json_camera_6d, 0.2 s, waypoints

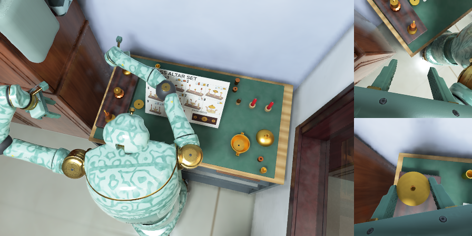R -295 -327 1455, -3 -20 98, 99 -11 1, 57. L -511 -36 1129, 30 19 93, 45 84 -31, 58. Base. Camera 1444, -2 -35 -94
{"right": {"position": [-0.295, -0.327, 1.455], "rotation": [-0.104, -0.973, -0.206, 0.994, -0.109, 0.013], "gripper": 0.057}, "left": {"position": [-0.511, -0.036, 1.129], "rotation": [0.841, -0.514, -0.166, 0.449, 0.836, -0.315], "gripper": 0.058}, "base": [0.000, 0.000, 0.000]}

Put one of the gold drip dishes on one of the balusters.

{"right": {"position": [-0.294, -0.317, 1.483], "rotation": [-0.106, -0.973, -0.207, 0.994, -0.111, 0.013], "gripper": 0.047}, "left": {"position": [-0.511, -0.036, 1.129], "rotation": [0.842, -0.514, -0.166, 0.449, 0.837, -0.314], "gripper": 0.058}, "base": [0.000, 0.000, 0.000]}
